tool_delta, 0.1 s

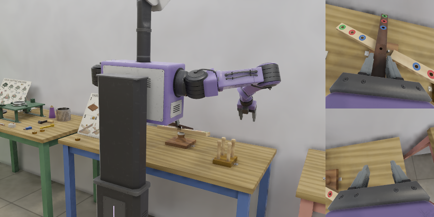R 492 409 1654, 26 82 51, 89 0 -47, 61. L 86 491 1811, 31 80 52, 87 -1 -50, 36. Base. Camera 636, 1 22 98, 100 -3 0

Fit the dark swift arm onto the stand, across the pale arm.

R500500501 L496498503501498500489 B500500500
